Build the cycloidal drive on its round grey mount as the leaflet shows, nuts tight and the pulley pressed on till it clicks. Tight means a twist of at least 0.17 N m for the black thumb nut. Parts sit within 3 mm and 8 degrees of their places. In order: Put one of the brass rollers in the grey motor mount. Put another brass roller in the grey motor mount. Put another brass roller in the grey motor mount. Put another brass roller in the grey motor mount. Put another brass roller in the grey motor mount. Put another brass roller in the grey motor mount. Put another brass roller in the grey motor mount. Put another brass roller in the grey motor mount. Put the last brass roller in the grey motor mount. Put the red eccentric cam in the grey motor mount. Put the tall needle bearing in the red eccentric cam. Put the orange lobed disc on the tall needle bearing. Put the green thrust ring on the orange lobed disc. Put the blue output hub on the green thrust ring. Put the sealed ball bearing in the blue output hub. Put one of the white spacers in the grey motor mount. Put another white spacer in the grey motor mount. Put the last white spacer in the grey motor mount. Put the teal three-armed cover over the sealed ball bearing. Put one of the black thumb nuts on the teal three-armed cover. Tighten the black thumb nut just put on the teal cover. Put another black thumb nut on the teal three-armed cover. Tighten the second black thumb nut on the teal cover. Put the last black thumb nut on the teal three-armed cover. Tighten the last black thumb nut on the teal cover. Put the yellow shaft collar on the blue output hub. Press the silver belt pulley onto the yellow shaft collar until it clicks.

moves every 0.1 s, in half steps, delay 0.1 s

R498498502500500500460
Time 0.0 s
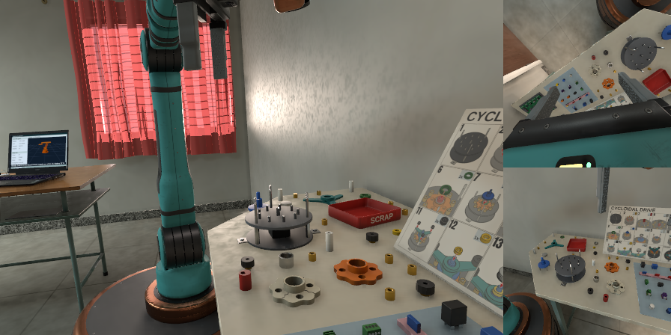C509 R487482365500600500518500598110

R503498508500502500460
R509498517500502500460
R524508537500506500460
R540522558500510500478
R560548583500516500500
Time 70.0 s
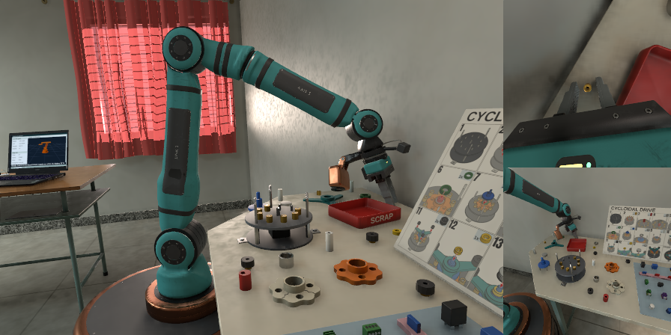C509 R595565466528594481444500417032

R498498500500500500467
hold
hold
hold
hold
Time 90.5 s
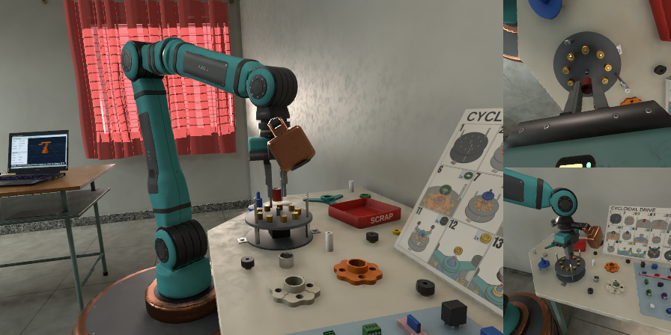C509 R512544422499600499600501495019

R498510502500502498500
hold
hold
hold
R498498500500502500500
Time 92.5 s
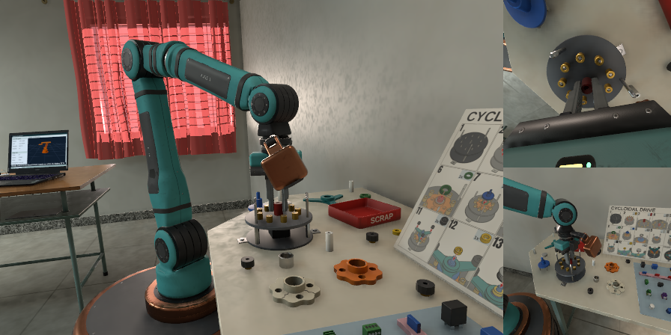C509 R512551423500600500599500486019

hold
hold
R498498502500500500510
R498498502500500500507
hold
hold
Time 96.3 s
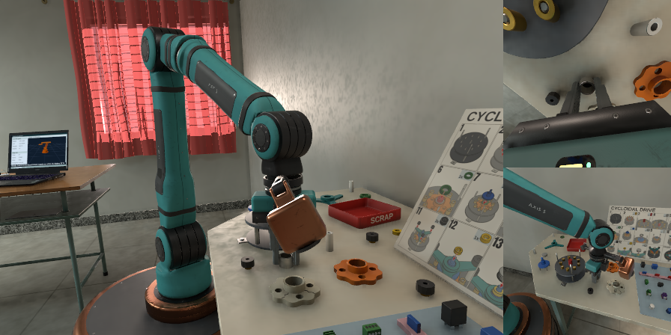C509 R513565388500600500599500486026

hold
R499484504
R499468508
R498438525
R498414547
R497400582
R498402610
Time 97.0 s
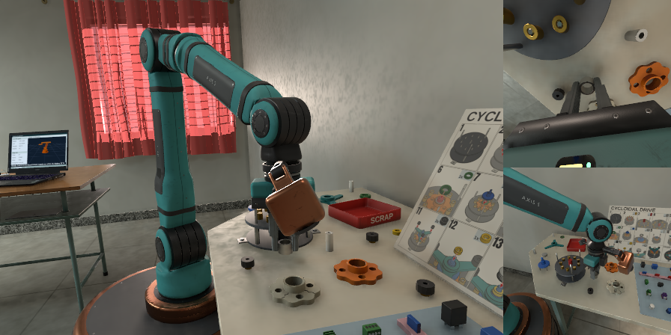C509 R513555393500600500599500486026

R499426628
R499452632
R499478616
R499490591
R498502559
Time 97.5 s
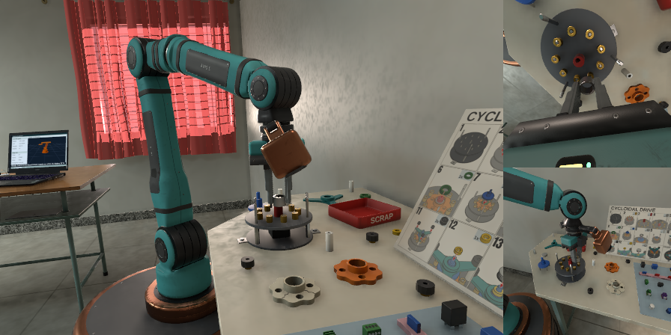C509 R513543417500600499599500486026

R499508531
R498510512
hold
hold
hold
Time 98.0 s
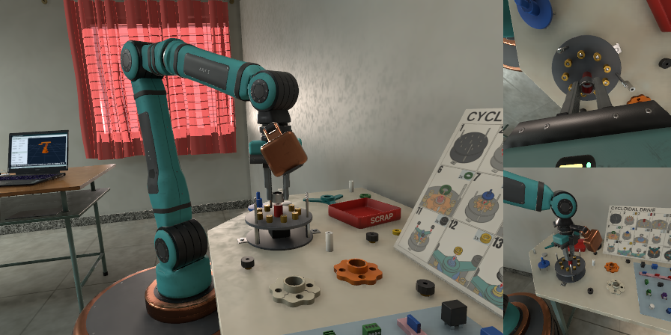C509 R512544423500600500599500486026

hold
R498500500502500500500
R500502498508500501500
R499506496512500502500
R499506496512500502500
R500506498
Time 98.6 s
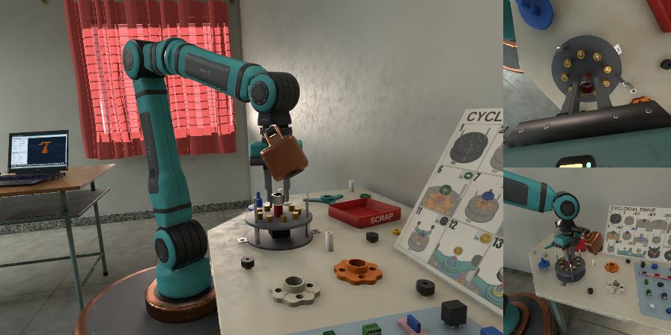C509 R513546422499600505599502486026

R498504502
R497502507
R497502509
R498502511
R497502509496500499500
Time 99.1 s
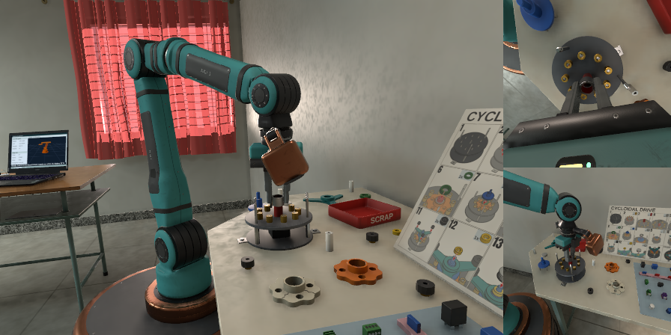C509 R513546423499600507599502486026

R497504507489500498500
R498504502486500498500
R498506500489500498500
R498508498
R500512498
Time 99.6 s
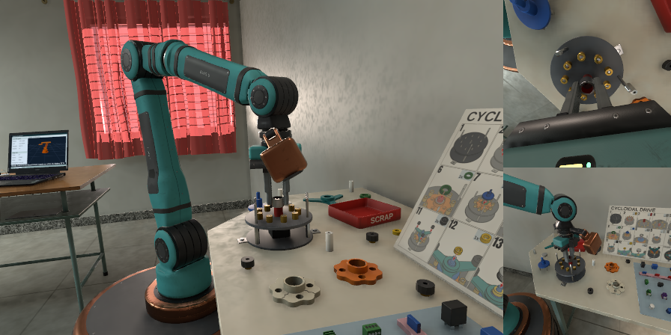C509 R512548423500600500599500486026

R500512498
R498512500
R498512500
R498512500
R498512500
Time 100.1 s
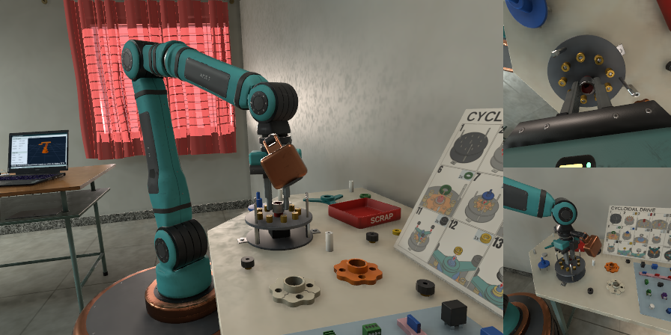C509 R512551423500600500599500486026

R498510500
R498508500
hold
R498502502
hold
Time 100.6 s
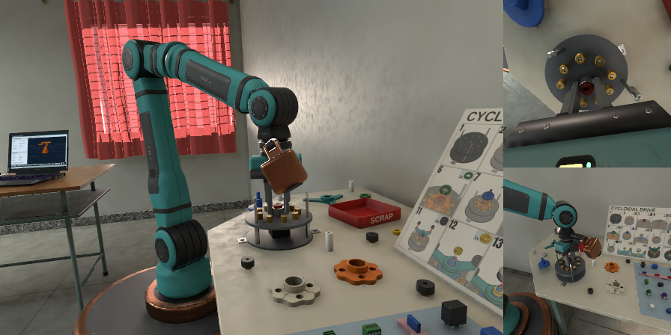C509 R512553423500600500599500486026

hold
hold
R498498500500500500510
R498498500500500500507
hold
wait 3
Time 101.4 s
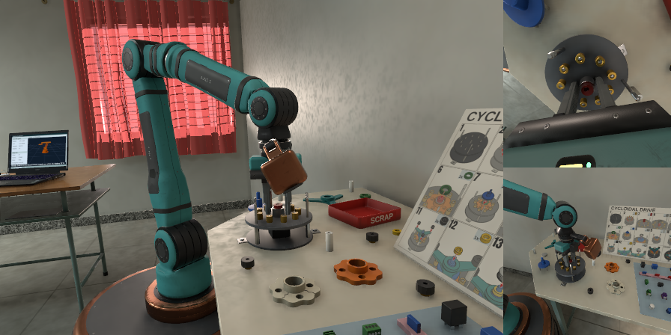C509 R512553423500600500599500486033

R498486502
R500472500
R501452492
R504442477500500500519
R514452449
R527470420
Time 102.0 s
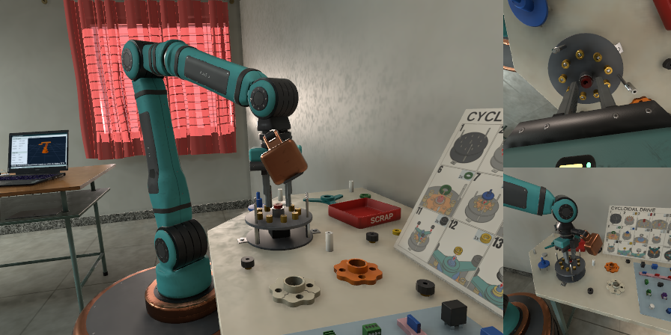C509 R513545421500600500599500486051

R551490390
R572504371
R593524363
R601544366
R598564378
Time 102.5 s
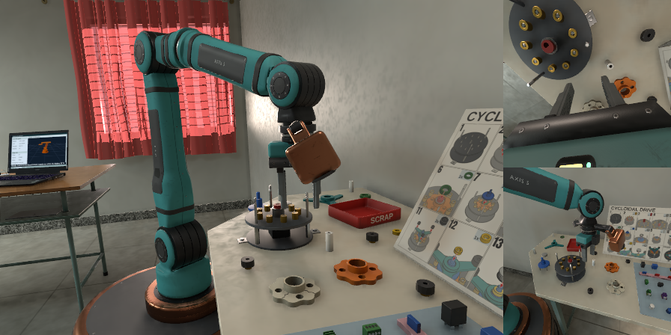C509 R526545397500600501599500486052

R586574395
R562566423
R542548448
R520524474
hold
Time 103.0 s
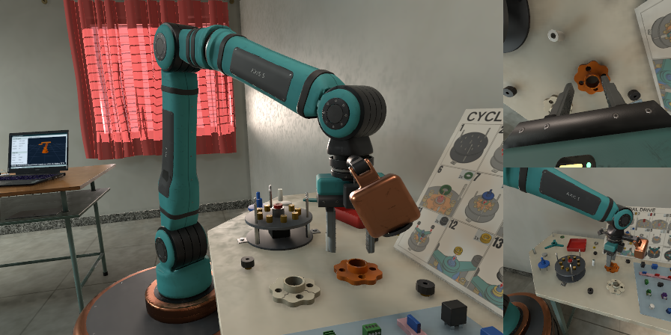C509 R541558378499600501599501486052

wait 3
R500498502
hold
R501498504
hold
hold
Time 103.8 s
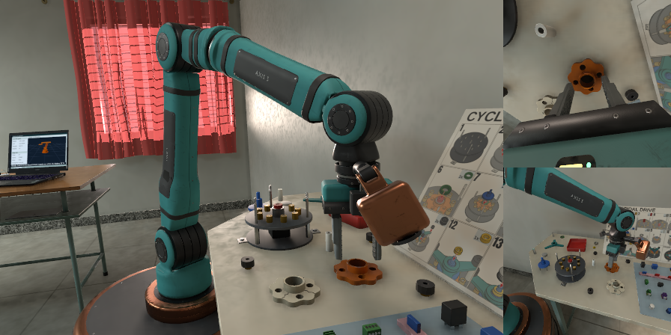C509 R542559377500600500599500486052

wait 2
R500506500
R500516500
R500524500
R498524500
R498516502
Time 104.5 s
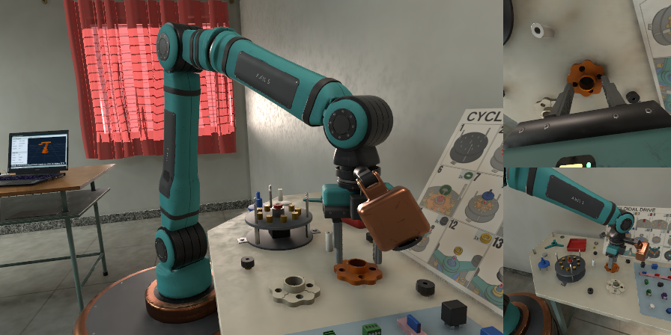C509 R542562377500600500599500486052

hold
hold
R498498502500500500460
R498498502500500500460
R498498502500500500461
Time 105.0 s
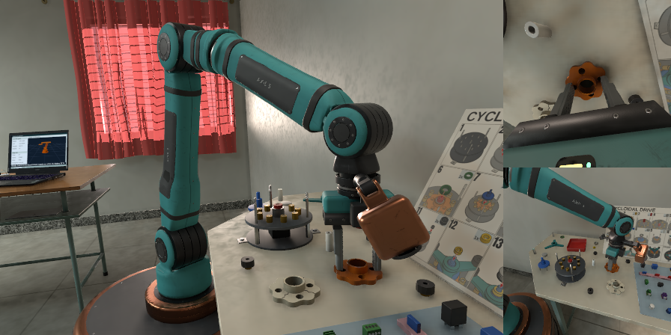C509 R542564377500600500599500486033

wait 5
R498498500
hold
hold
R497486505
R495468509
R482436525500496500500
R465410546500494500500
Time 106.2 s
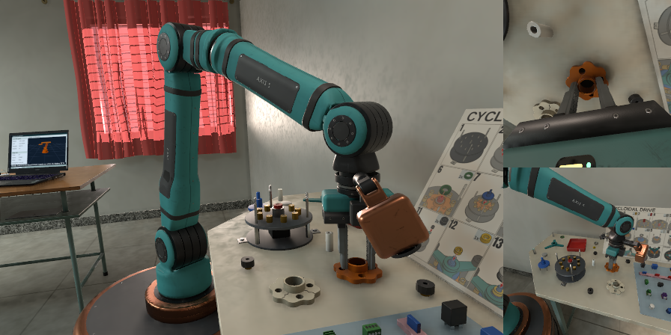C509 R542562378500600500599500486032

R437394573500490500500
R412394596500486500500
R393418615500482500500
R387444628500480500500
R399472638500480500500
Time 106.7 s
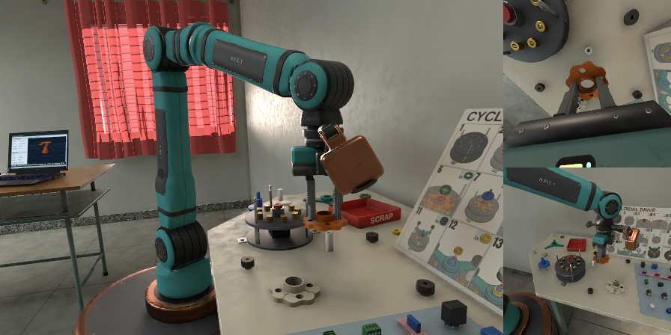C509 R527542395500600500600500495032

R418488641500482500500
R446498625500484500500
R468504601502488502500
R484512565502492502500
R494518537
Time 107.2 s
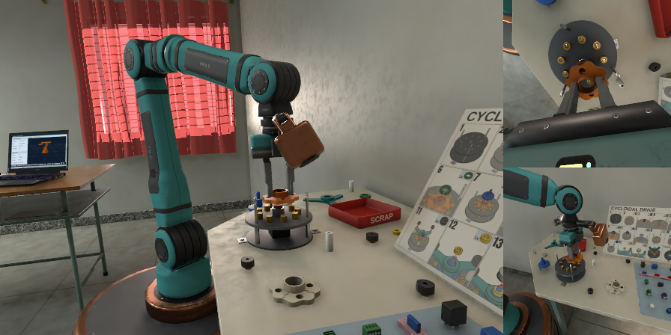C509 R513541420500600499600500507032

hold
R499508504
hold
hold
hold
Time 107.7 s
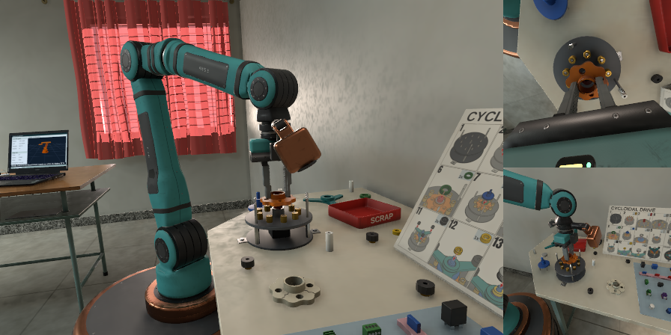C509 R512543423500600500600500508032

hold
R500502500
R502506500499500504500
R502508500499500506500
R502510502499500506500
R500510502499500506500
R500510502499500506500
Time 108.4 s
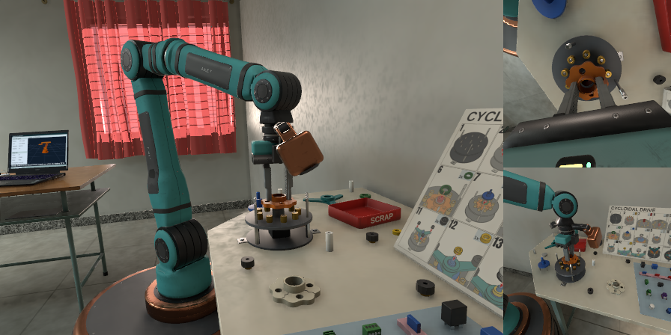C509 R513545423497600500600503508032

R500508502
R500506500
R496504501
R492502499
R490502500
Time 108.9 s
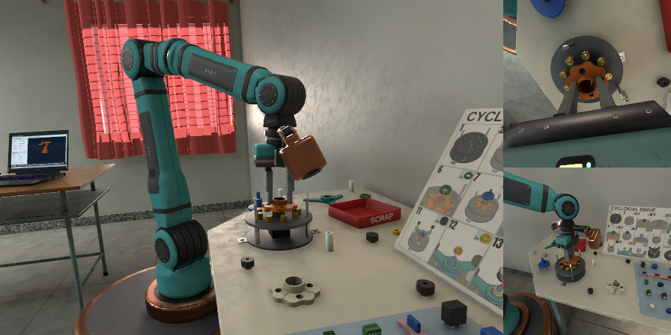C509 R513547423494600499600506508032

R488502500
hold
R494504501502500498500
R498504500500500500500
R500504502501500504500
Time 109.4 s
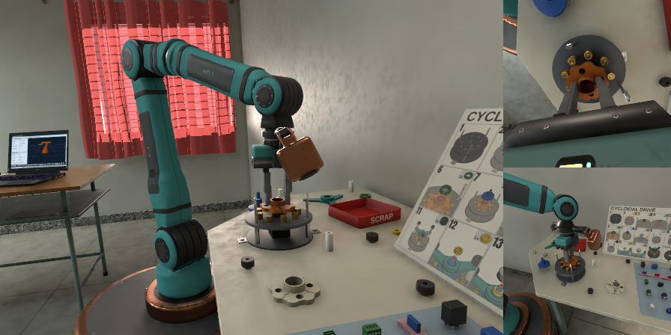C509 R512547423495600500600505508032

R504502501
R506502501
R504500501499500496500
R500502502501500492500
R498504500500500488500
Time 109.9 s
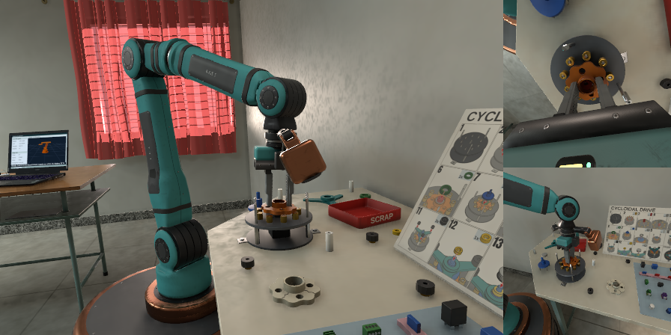C509 R513548423494600500600506508032

R496506501500500490500
R496508501501500492500
R496510501
R496512501
R498512502
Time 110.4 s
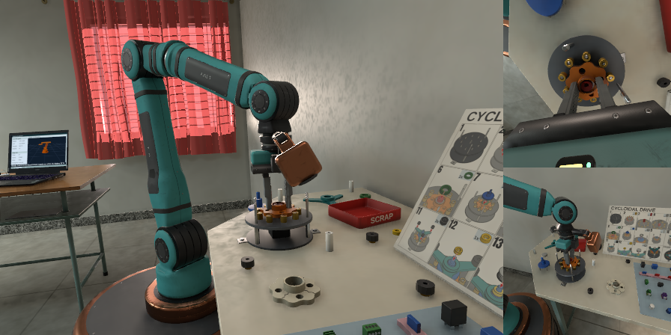C509 R513550423500600500600500508032

R498508502
hold
hold
R498498500500500500510
R498498500500500500506
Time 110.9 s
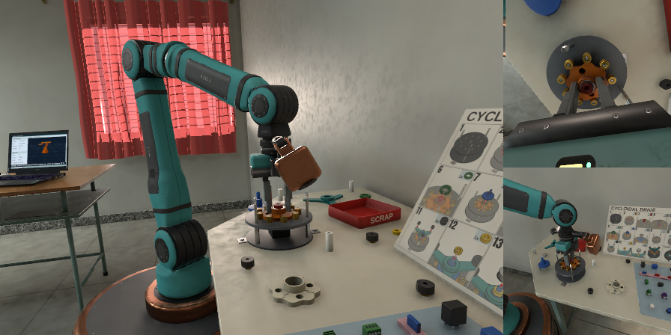C509 R513551423500600500600500508032

hold
hold
hold
hold
hold
hold
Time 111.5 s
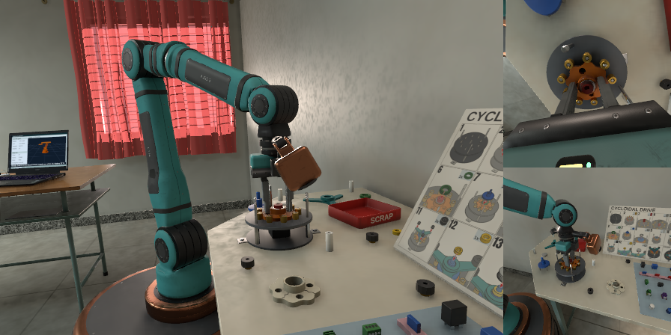C509 R512551423500600500600500508038

hold
R498486502
R501472504
R508460513
R522458525
R546468547
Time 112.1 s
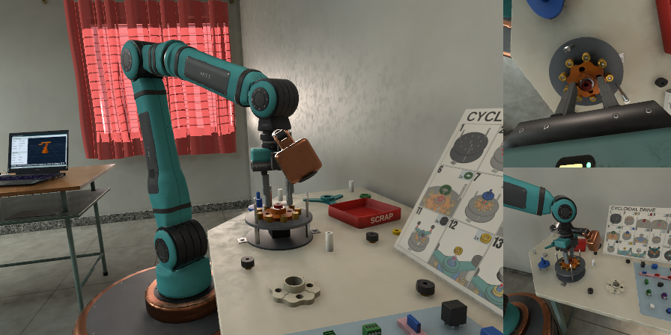C509 R514546425500600500600500508038

R570482568500498500514
R594492592
R611498609
R621500620502496500500
R626500623502496498500
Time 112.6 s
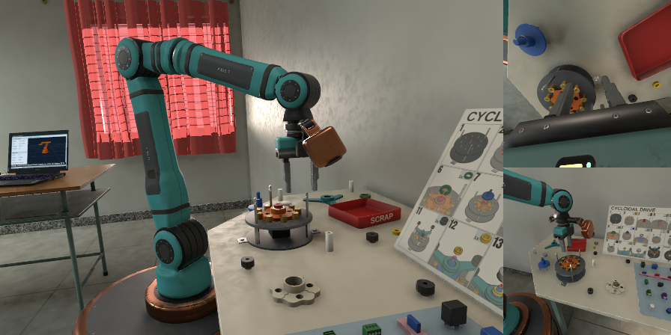C509 R533544443499600499600501509052

R628506625502494498500
R628514625
R628528625502496498500
R626540625502496498500
R626550625502496498500
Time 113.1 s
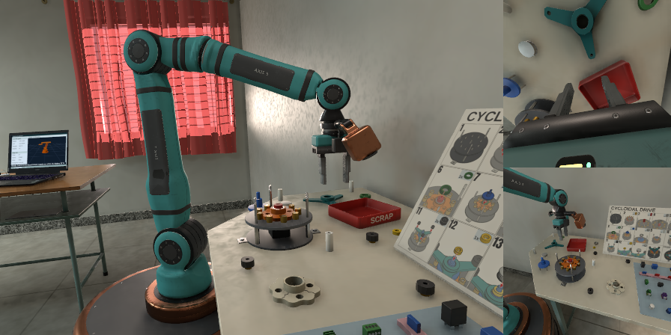C509 R560548468500600499599500512052

R624556623502496500500
R614554613
R599548597
R573534571
R549524549502498498500
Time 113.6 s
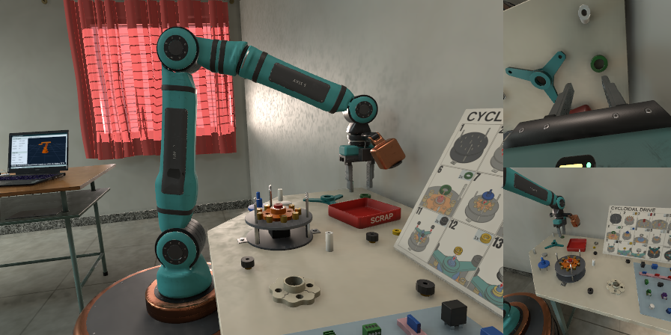C509 R582559491499600499599501514052

R526512524
hold
R502500502
hold
hold
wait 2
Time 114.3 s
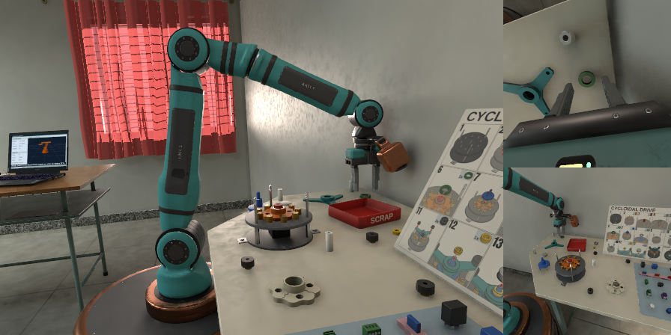C509 R586561494500600500599500515052

R497496496
hold
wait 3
R498502500
R498508500
R498520500
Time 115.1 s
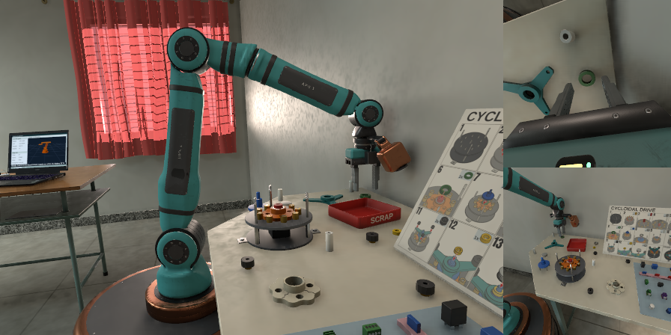C509 R586561494500600500599500515052

R498526502
R498526502
R498520500
hold
hold
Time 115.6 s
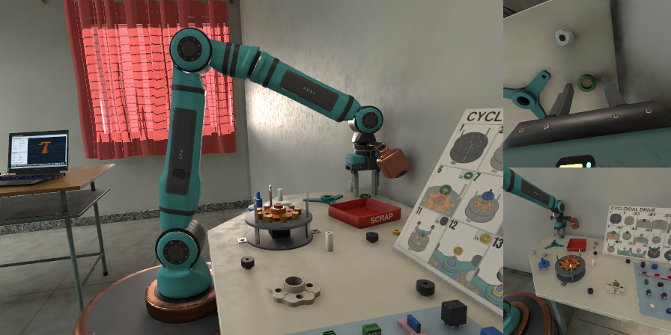C509 R586566494500600500599500515052

hold
R498498500500500500460
R498498500500500500460
R498498500500500500460
R500498500500500500490
